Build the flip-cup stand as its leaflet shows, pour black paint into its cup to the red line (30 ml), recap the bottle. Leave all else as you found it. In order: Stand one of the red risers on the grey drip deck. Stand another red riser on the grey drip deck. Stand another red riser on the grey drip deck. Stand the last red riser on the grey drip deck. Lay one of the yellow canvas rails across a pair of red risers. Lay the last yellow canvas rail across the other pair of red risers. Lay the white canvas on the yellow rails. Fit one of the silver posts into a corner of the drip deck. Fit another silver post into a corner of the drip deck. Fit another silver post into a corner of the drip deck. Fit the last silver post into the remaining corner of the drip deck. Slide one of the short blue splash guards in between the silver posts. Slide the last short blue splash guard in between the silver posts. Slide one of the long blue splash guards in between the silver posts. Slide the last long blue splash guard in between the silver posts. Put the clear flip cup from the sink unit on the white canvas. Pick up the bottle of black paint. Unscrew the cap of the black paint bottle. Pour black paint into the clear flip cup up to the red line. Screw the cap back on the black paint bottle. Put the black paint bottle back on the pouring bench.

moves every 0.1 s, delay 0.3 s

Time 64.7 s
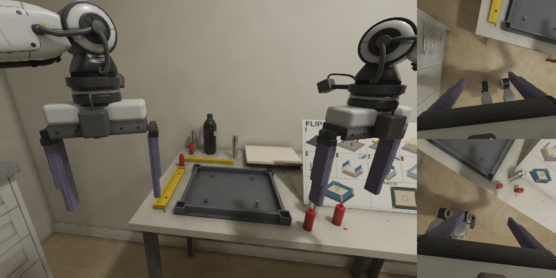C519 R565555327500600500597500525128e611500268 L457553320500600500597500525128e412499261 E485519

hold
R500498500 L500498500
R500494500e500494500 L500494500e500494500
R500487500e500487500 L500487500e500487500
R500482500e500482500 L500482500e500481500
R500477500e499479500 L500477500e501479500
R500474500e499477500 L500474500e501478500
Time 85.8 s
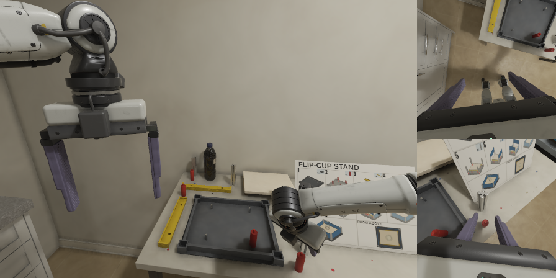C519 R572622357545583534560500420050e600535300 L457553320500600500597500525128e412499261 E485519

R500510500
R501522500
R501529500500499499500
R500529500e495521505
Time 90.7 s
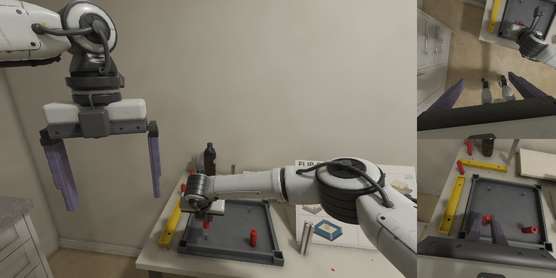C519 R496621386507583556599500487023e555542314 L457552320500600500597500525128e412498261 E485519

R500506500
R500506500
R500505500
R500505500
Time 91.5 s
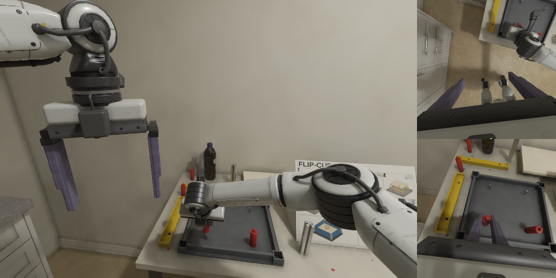C519 R496626386507582556599500487023e554545314 L457552320500600500597500525128e412498261 E485519

R500506500
R500506500
R500505500
R500505500
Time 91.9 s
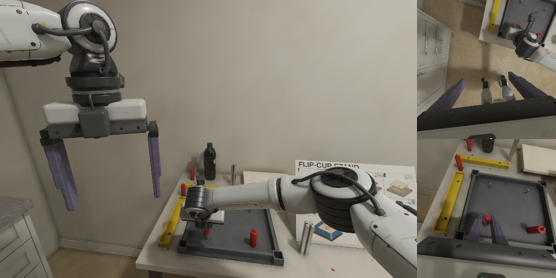C519 R496629386507582557599500487023e553547314 L457552320500600500597500525128e412498261 E485519

R500506500
R500506500
R500505500
R500505500
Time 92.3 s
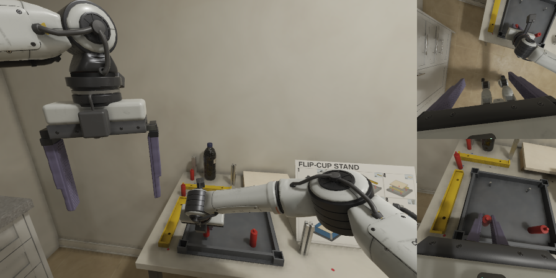C519 R496631386507582557599500487023e553548314 L457552320500600500597500525128e412498261 E485519

R500506500
R500506500
R500505500
R500505500
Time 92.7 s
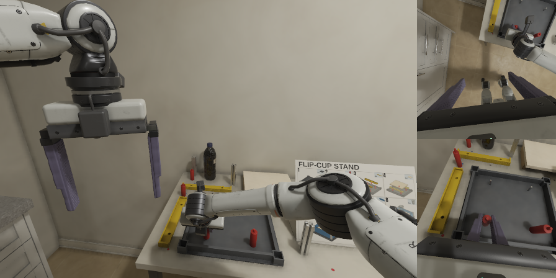C519 R496633386507582557599500487023e552549314 L457552320500600500597500525128e412498261 E485519

R500505500
R500503500
hold
hold
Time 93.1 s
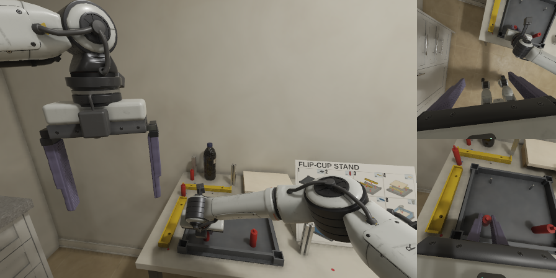C519 R496636386507582557599500487023e552551314 L457552320500600500597500525128e412498261 E485519

R500501500
hold
hold
hold
R500500500
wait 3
R500500500500500500527
hold
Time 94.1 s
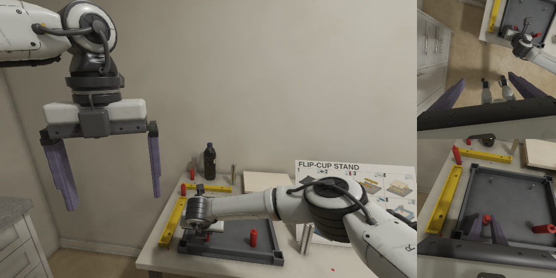C519 R496636386507582557599500487023e552551314 L457552320500600500597500525128e412498261 E485519

hold
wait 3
R500498500
R500491500
R500480500
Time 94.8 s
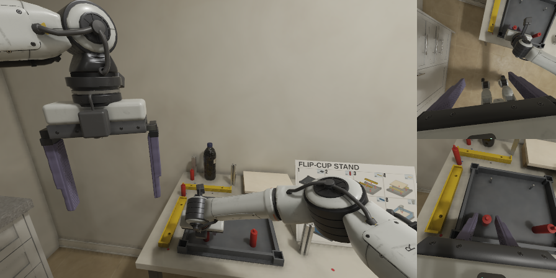C519 R496636386507582557599500487050e552551314 L457552320500600500597500525128e412498261 E485519

R500465500
R500452500
R501443501
R500439501
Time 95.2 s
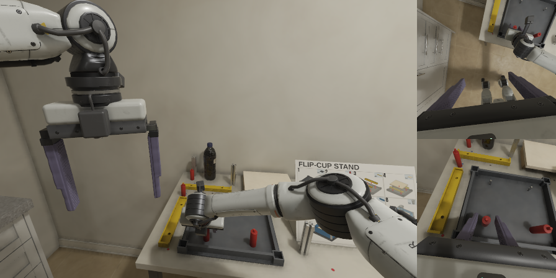C519 R496632386508582557599500487050e553548314 L457552320500600500597500525128e412498261 E485519

R500438500
R500439500
R499439500
R500441500
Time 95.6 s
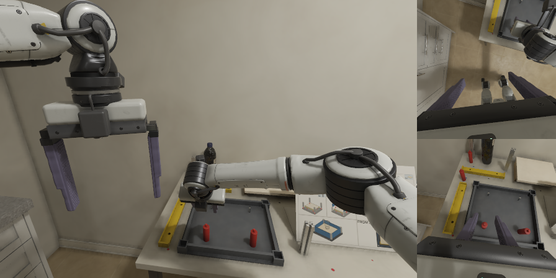C519 R496608386507582557599500487050e557536313 L457552320500600500597500525128e412498261 E485519

R500448500
R500458501
R500472501
R500484501
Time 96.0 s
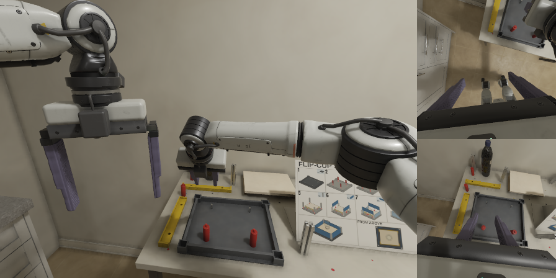C519 R496581386507582557599500487050e557524311 L457552320500600500597500525128e412498261 E485519

R500493500
hold
hold
R500500501
